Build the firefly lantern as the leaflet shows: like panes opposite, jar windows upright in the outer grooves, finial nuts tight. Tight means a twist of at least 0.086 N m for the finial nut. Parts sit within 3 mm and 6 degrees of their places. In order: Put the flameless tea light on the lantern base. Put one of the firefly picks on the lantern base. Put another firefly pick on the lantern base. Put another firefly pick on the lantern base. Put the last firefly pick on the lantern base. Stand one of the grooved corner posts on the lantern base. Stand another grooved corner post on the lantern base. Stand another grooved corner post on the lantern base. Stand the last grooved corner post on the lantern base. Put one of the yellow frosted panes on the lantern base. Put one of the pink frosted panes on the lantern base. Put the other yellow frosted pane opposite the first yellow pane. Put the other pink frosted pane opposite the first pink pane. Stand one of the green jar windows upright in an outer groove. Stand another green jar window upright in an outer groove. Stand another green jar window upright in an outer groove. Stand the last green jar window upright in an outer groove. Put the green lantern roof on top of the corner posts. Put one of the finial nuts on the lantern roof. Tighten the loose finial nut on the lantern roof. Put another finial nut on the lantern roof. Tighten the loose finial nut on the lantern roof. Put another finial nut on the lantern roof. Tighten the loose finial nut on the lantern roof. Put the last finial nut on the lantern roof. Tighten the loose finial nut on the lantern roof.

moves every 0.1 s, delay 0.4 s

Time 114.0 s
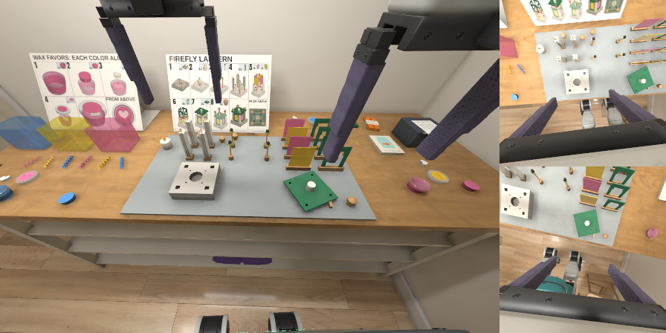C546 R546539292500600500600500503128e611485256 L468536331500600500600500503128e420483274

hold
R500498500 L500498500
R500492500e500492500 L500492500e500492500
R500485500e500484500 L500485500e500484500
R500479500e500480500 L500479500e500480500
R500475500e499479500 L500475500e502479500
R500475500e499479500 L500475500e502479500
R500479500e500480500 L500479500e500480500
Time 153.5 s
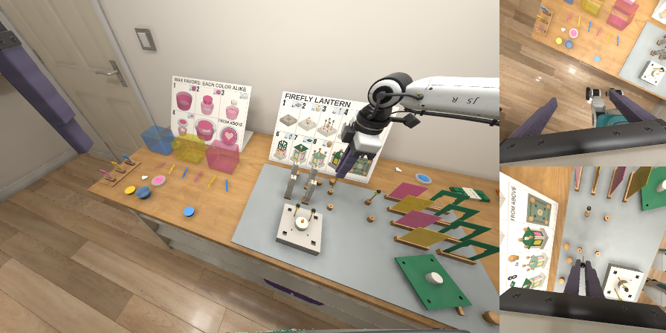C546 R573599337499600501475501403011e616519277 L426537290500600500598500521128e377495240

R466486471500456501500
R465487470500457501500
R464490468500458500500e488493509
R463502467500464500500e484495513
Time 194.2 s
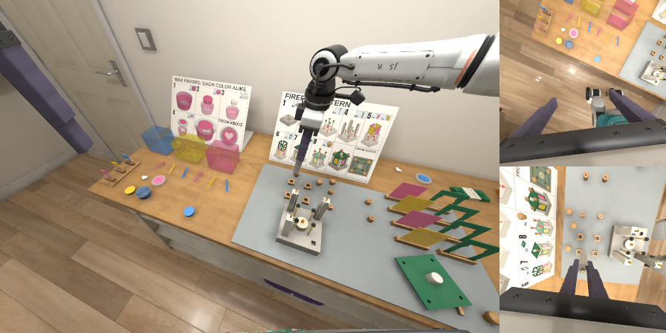C546 R543589347500600501457501410020e591512292 L426536290500600500598500521128e377495240

R503485455499544500500
R503486454499544500500
R504489450499543500500e515484473
R504494446499541500500e515486471
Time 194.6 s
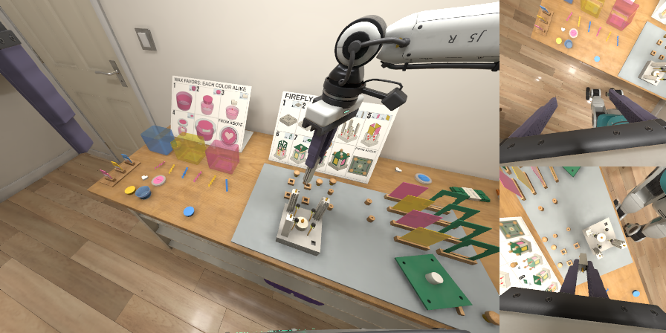C546 R544578327500600501415501448020e602502281 L426536290500600500598500521128e377494240

R503511452499532500500e513494479
R502534466498518500500e509506496
R501547481498507500500e507520512
R500549492e503525519
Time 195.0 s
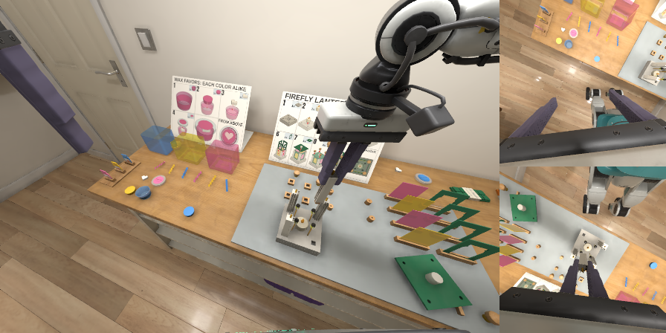C546 R546573305500600501401500511020e609495269 L426536290500600500598500521128e377495240

R500541498e503526517
R500530500e502521513
R500518500
R500507500
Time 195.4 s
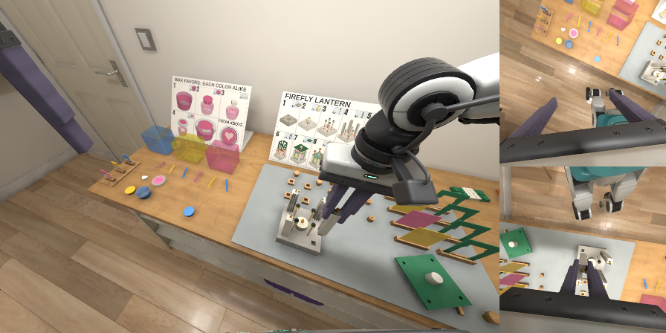C546 R547588292501600500406501534020e614497266 L426536290500600500598500521128e377494240

hold
hold
hold
hold
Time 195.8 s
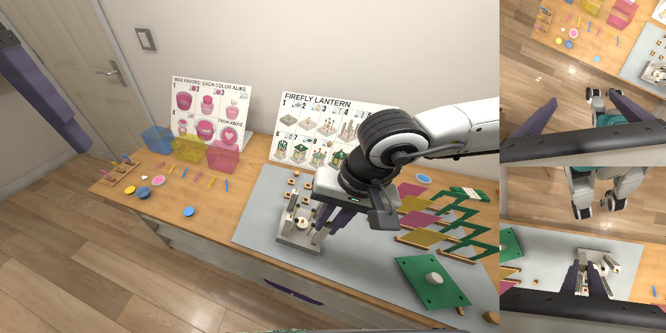C546 R547599292500600500406501534020e614505273 L426536290500600500598500521128e377494240

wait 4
R500501500
R500503500500501501500
R500505500
R500505500
R500505500e502506502
R500506500e502509503
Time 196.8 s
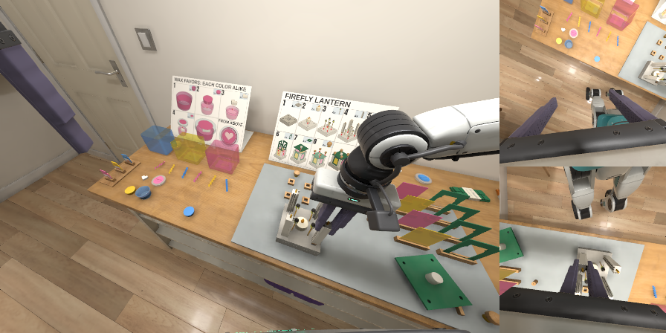C546 R547600292500600500406500534020e614506273 L426536290500600500598500521128e377495240

R500506500e502507502
R500505500e501506502
R500505500e501506502
hold
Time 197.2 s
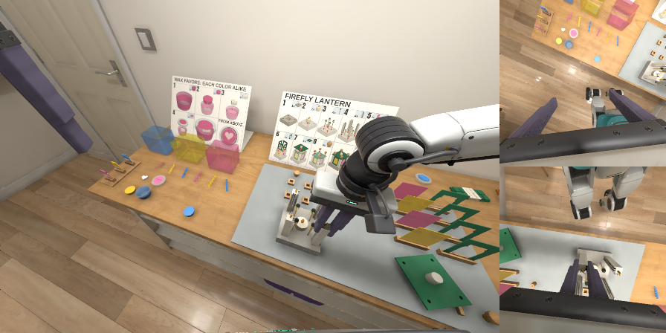C546 R547602292500600500406500535020e615507273 L426536290500600500598500521128e377495240

R500501500
hold
hold
R500501500500500500512
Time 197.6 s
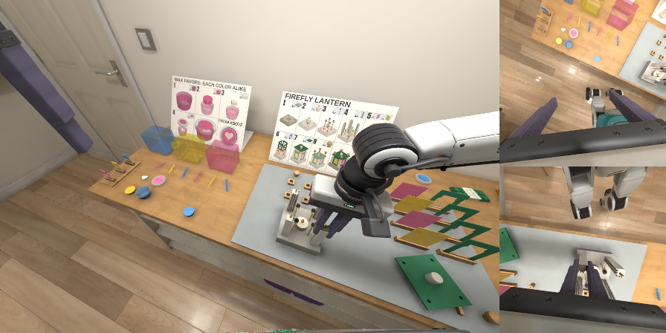C546 R547604292500600500406500535020e615511274 L426536290500600500598500521128e377495240

hold
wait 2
R500494500
R500480500
R506470500500498500500
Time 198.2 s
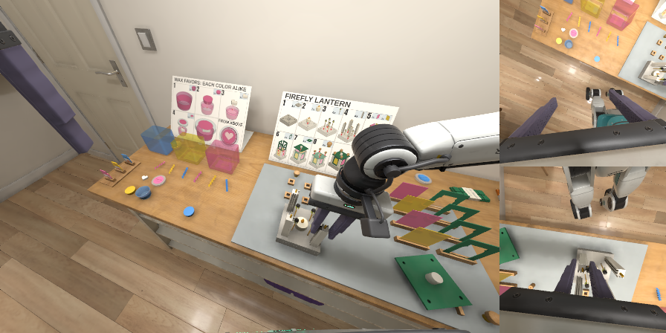C546 R547605292500600500406500535032e615511274 L426536290500600500598500521128e377495240

R522469500500494500500
R539477501500486500500
R552494502500475500500
R557508502500467499500
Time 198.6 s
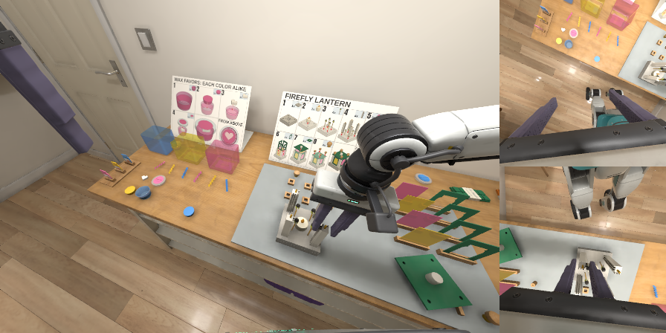C546 R547599292500600500406500535032e616509273 L426536290500600500598500521128e377495240

R557512502500462499500
R555512501500459499500
R555512501500458498500
R555512502500457498500
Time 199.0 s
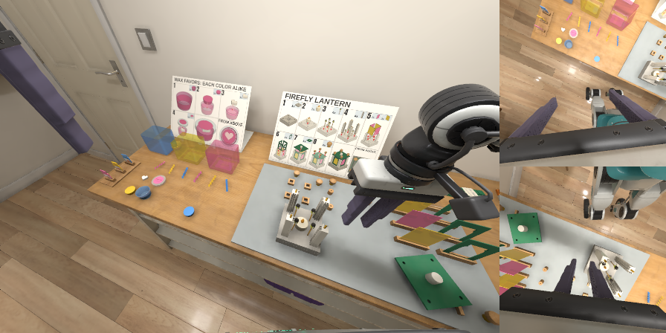C546 R565592293499600500400499507032e628515257 L426536290500600500598500521128e377495240

R556512502500457499500
R557513502500460499500
R555512501500466498500
R549511501500474498500
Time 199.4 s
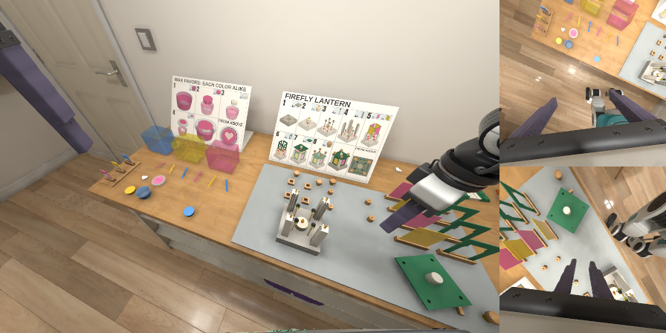C546 R589597293499600500415499447032e637531237 L426536290500600500598500521128e377495240

R539508502500485498500
R527506501500494499500e499507494
R514503501
hold
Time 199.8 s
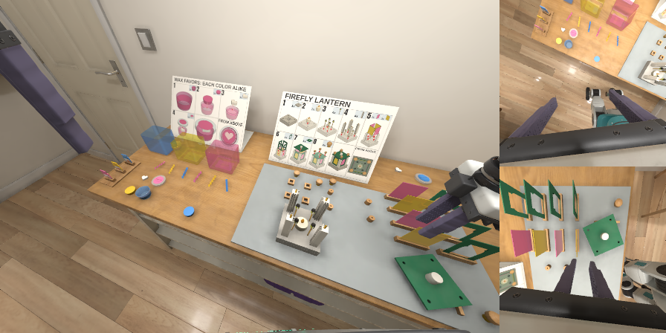C546 R613602294499600500456499410032e638540224 L426536290500600500598500521128e377495240

R500500500500500499500
hold
hold
R500501500
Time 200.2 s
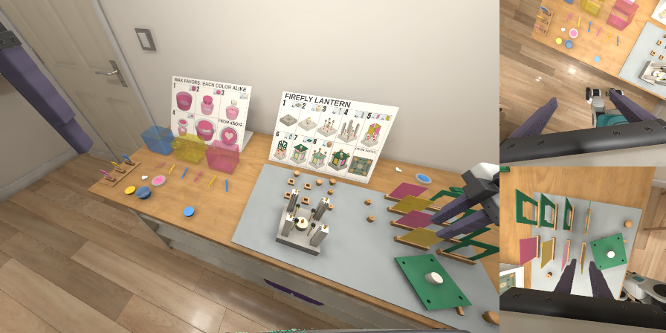C546 R623604294499600500465500406032e638543221 L426536290500600500598500521128e377495240

R501508500
R501514500500499499500
R501515500
R500513500
R500507500
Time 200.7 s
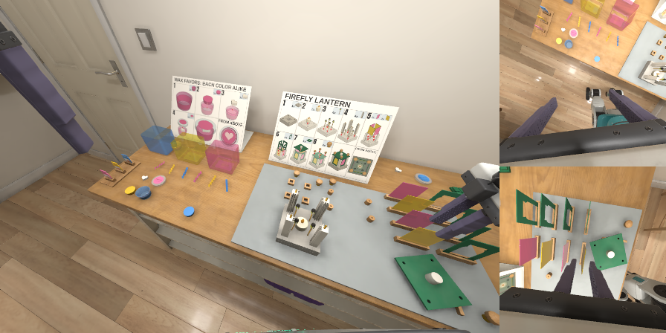C546 R623604294500600500465500406032e638543221 L426537290500600500598500521128e377495240

R500502500
hold
hold
R500500500500500500468
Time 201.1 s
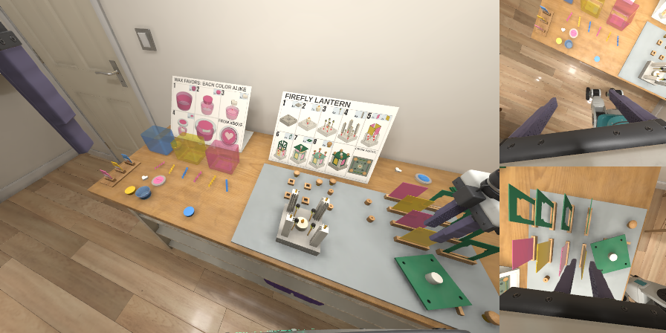C546 R623611294501600500466500406032e638543220 L426537290500600500598500521128e377495240

hold
hold
hold
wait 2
R500494500
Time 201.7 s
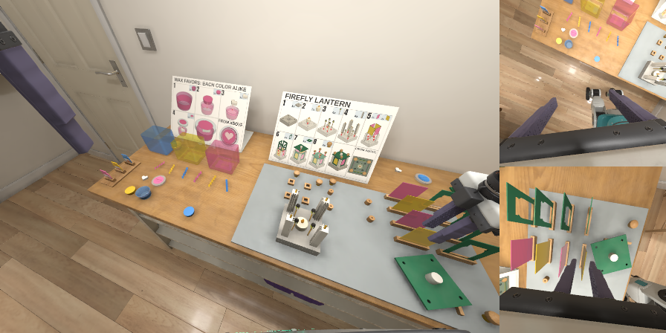C546 R623611294501600500466500406024e638543220 L426537290500600500598500521128e377495240

R500482500
R493471501500499500500
R480463503500498500500
R467463505500492500500
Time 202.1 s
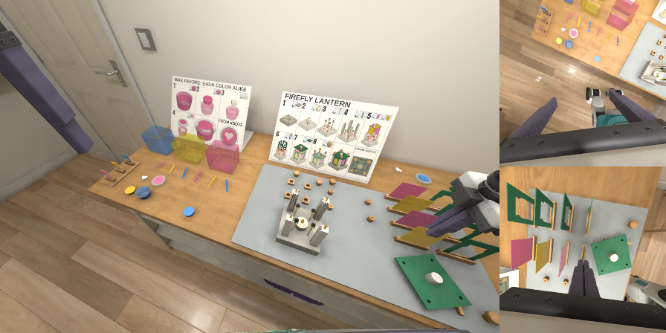C546 R623611294501600500466500406001e638543220 L426537290500600500598500521128e377495240

R454468506499484499500
R447474507499477499500
R444479508499472499500
R444481509500468499500
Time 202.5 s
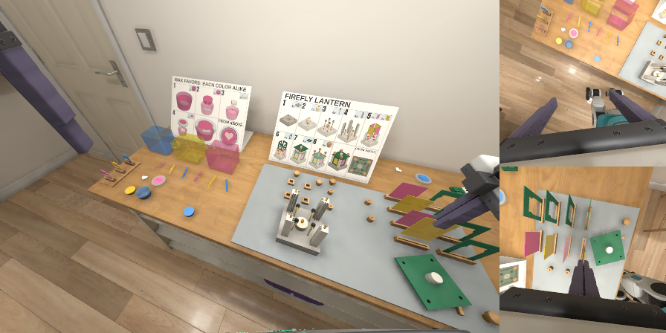C546 R617597295501600501469501405001e638541222 L426537290500600500598500521128e377495240

R443480509500465500500e487466540
R443480508500464500500
R443480509501463499500
R442481509501463499500
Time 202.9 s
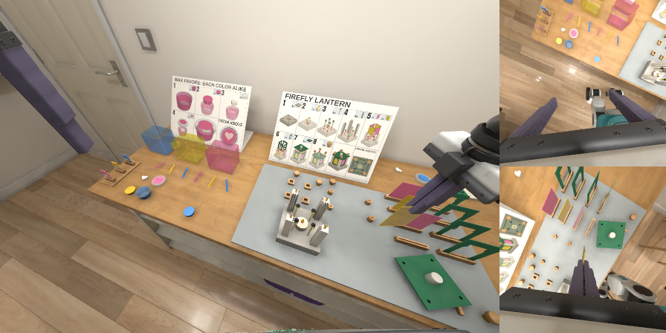C546 R594586298503600500506500400001e637531237 L426537290500600500598500521128e377495240

R442481509500465500500
R442481510500468500500e465473536
R442482510501470501500e460475533
R444489509501476501500e460482530
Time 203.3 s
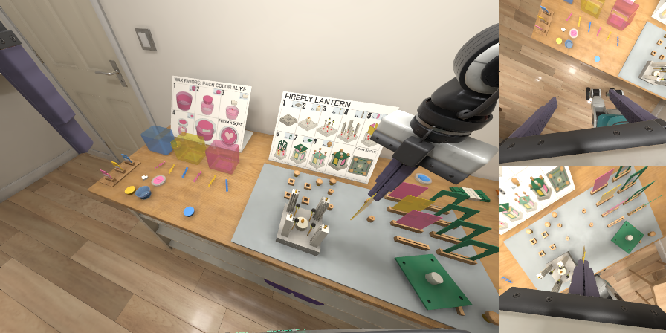C546 R569577302505600503558500419001e629516256 L426536290500600500598500521128e377494240

R449500508501484501500e462489528
R463509506501491501500
R483518504
R496517502
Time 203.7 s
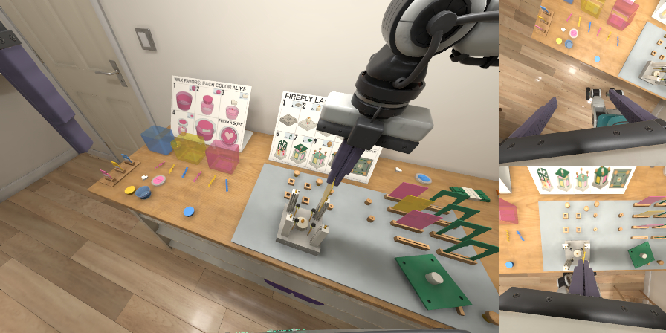C546 R543569306504600506589499455001e613504273 L426536290500600500598500521128e377494240

R500508500
hold
hold
hold
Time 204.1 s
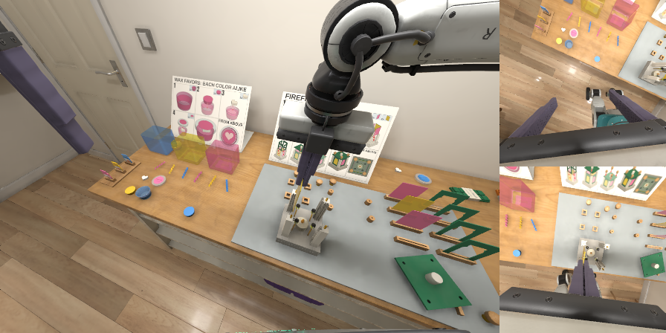C546 R530574308503600507594499466001e600502282 L426537290500600500598500521128e377495240

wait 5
R500501500
R500504500
R500505500
R500505500
R500504500
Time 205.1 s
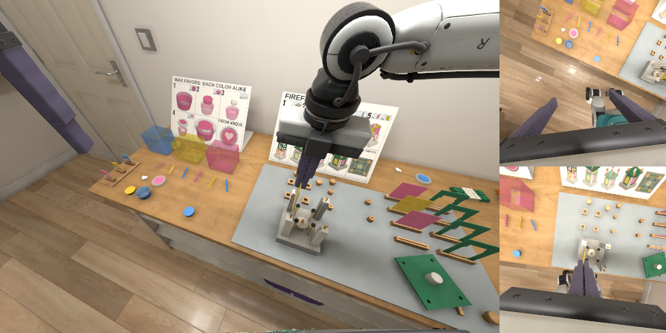C546 R530575308502600507594500465001e601503283 L426537290500600500598500521128e377495240

R500502499
R499501499
R499501499
R499502499
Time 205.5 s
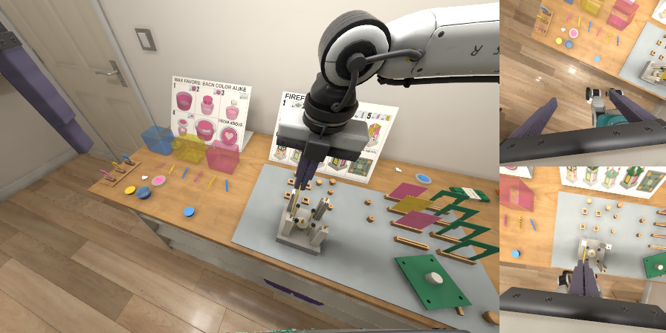C546 R530577308502600507594500465001e601504283 L426537290500600500598500521128e377495240

R500504499
R501505500499500500500
R501504502498500501500
R501503502497500501500
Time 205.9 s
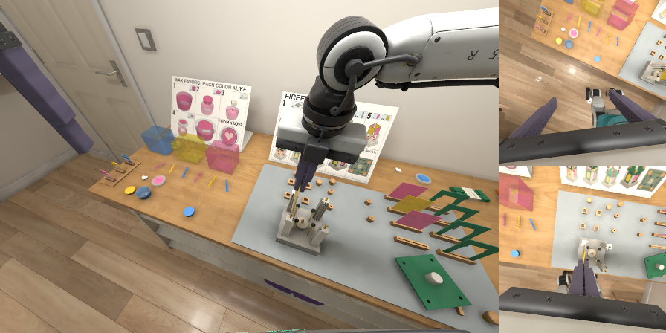C546 R530578308502600507594500465001e600504283 L426537290500600500598500521128e377495240

R500502501
hold
R500500500
hold
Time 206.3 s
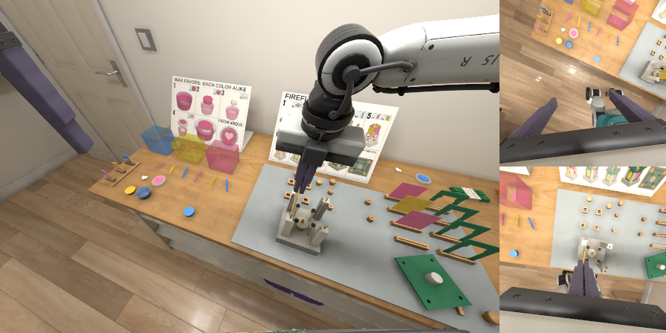C546 R530580308502600506594500465001e601505284 L426537290500600500598500521128e377495240

R500504501
R501513503498499501500
R501522503496499502500
R501528502e499512505
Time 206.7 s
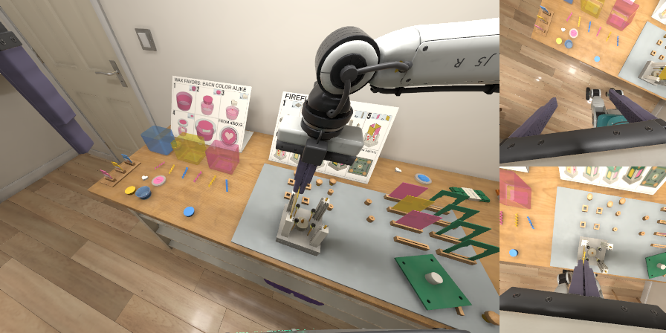C546 R530580308502600504594500465001e601506284 L426537290500600500598500521128e377495240

R500531501e498510505
R500530499
R500527499
R500521500
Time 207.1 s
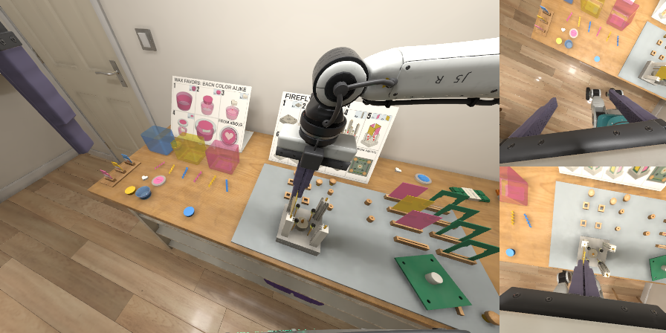C546 R530587309500600500594500466001e601509285 L426537290500600500598500521128e377495240

R500514500
R500507500
hold
hold
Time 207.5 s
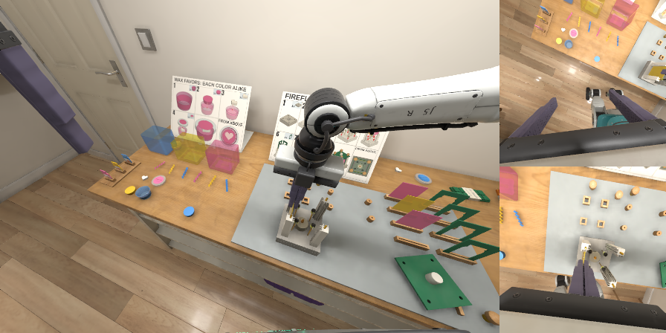C546 R530600309500600500594500466001e601514288 L426536290500600500598500521128e377495240

R500500500500500500517
hold
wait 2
R500495500
R501483500
